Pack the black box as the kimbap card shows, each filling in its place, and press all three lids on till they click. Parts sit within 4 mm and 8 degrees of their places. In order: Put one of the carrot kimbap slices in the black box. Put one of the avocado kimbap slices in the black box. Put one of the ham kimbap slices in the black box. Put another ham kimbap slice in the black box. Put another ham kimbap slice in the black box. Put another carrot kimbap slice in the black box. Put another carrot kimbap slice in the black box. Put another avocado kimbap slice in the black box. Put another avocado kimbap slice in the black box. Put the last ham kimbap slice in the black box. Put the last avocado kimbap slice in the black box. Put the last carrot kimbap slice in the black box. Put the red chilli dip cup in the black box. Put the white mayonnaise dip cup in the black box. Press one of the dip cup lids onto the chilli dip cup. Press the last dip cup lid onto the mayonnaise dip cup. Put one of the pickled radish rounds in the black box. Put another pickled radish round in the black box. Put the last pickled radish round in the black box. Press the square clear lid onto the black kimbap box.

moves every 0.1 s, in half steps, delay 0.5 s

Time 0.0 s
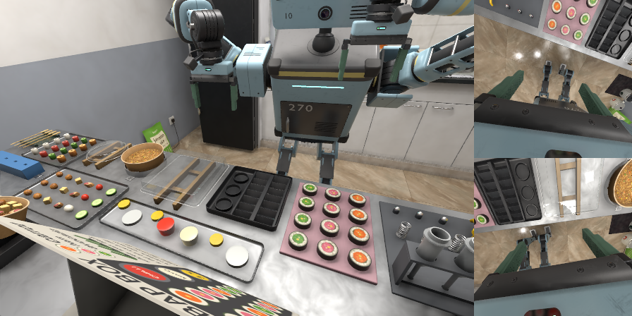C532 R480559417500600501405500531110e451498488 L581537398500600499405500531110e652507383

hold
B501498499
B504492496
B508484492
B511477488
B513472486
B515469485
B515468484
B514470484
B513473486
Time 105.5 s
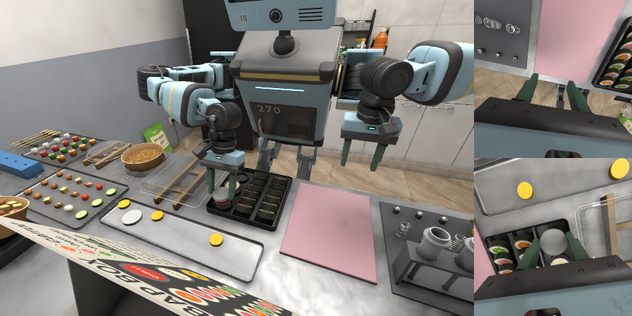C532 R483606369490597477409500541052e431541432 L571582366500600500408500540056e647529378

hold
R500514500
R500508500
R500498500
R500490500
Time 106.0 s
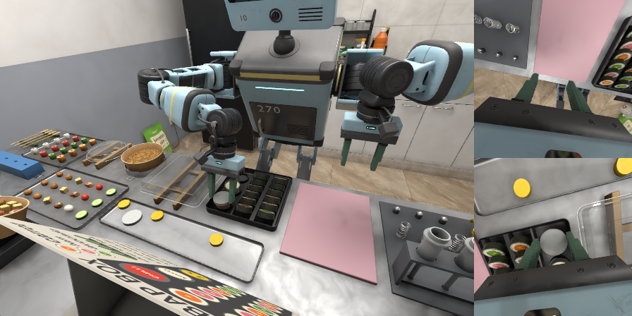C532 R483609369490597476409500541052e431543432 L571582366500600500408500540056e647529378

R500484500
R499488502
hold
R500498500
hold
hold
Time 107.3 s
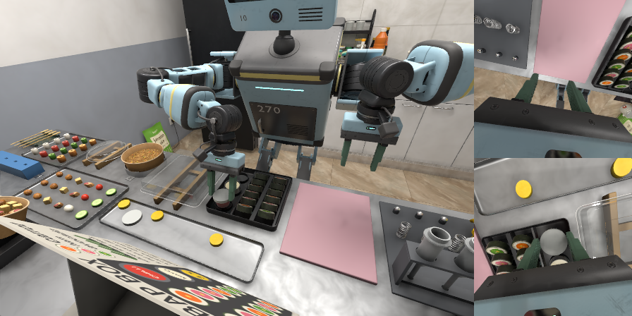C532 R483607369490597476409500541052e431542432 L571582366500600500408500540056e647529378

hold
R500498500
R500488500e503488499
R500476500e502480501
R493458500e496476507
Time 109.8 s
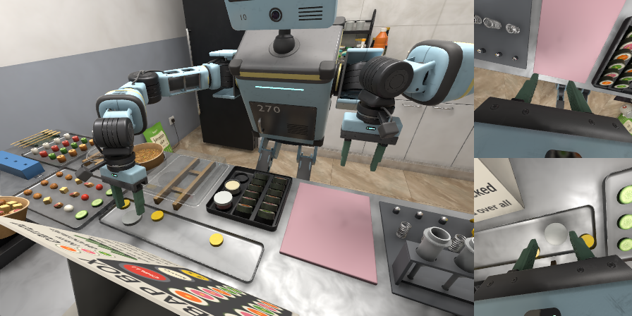C532 R420609360493599484408500540063e418547446 L571582366500600500408500540056e647529378

R501532498500500500494
R501532498
R500520500
R500510500
hold
hold
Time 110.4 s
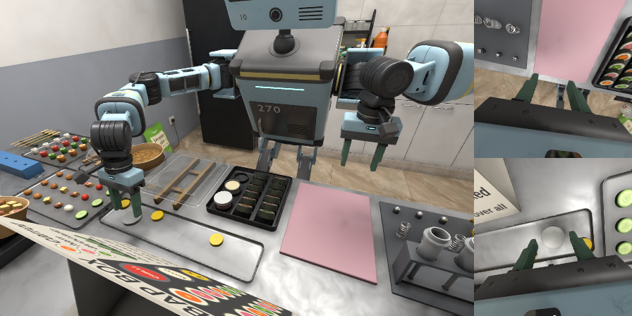C532 R419611360493598484408500540063e418549445 L571582366500600500408500540056e647529378

R500500500500500500460
R500500500500500500460
R500500500500500500460
R500500500500500500490
R500498500500500500490
R500486500500500500490e499486502
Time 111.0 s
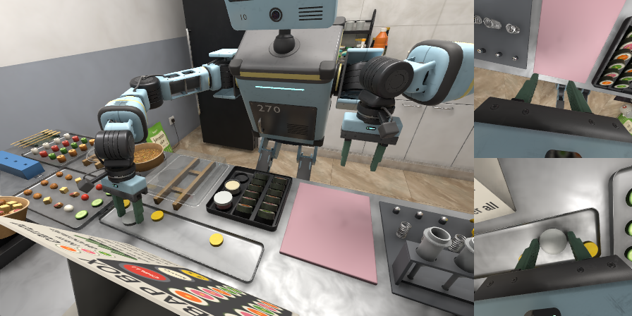C532 R419616360493598484408500540057e418551445 L571582366500600500408500540056e647529378

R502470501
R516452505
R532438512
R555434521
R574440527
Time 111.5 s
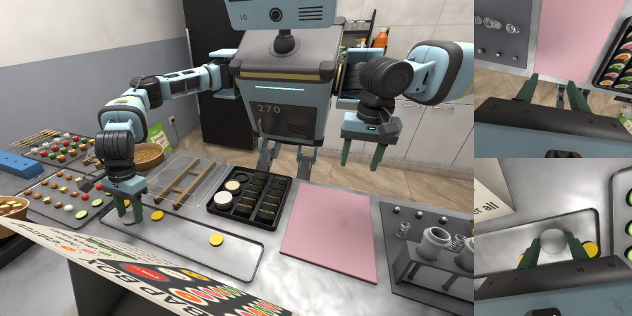C532 R419615360493598484408500540052e418551445 L571582366500600500408500540056e647529378

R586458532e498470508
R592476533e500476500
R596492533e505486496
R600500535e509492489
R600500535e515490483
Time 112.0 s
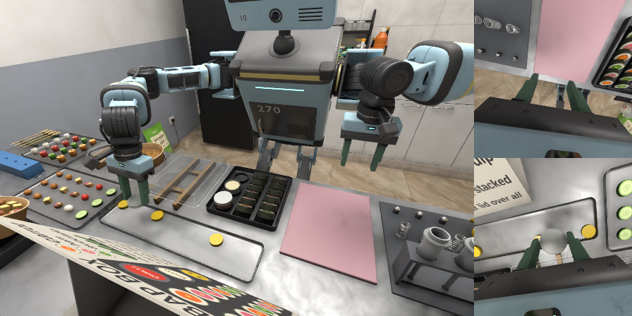C532 R428600363493598484408500540053e417544447 L571582366500600500408500540056e647529378

R600502535e517492480
R602504536e522490474
R600506535
R595518532
R587528530
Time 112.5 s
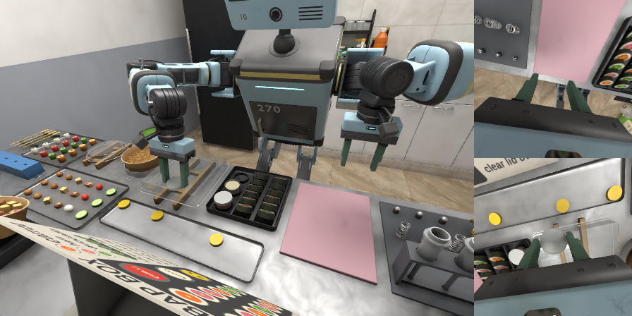C532 R455596372493598484408500540052e418538447 L571582366500600500408500540056e647528378

R566528522
R540522514
R519514507
hold
hold
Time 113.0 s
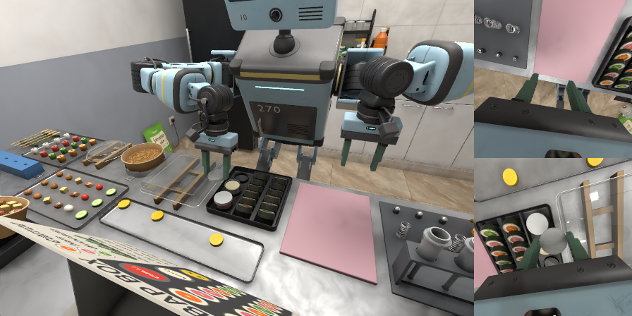C532 R482598381493598484408500540052e425537439 L571582366500600500408500540056e647529378

hold
hold
R500516500
R500532500e502508497
R500532500e502510497
R500522500
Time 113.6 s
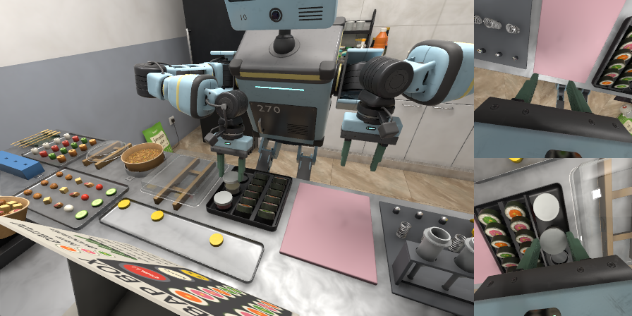C532 R490602384493598484408500540052e429539434 L571582366500600500408500540056e647529378

R500516500
R500514500
R500512500
R500516500
hold
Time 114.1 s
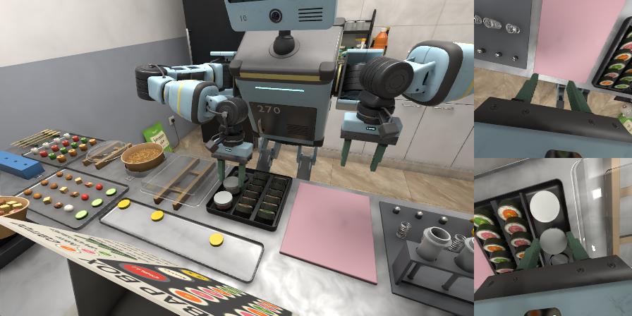C532 R490608384493598484408500540052e429541434 L571582366500600500408500540056e647529378

hold
R498506499
R498496499
R498488499
R500484500
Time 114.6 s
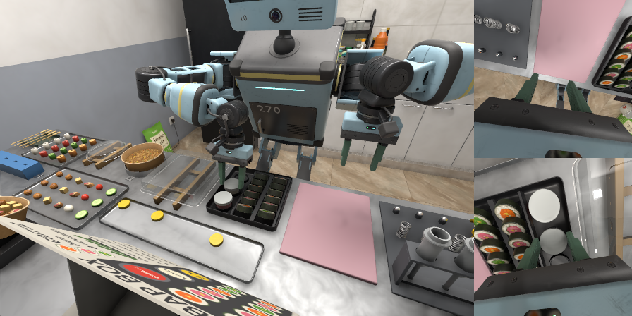C532 R490610384493598484408500540052e429542434 L571582366500600500408500540056e647529378

R500490500
hold
hold
R501504503
R501508503
R502510501
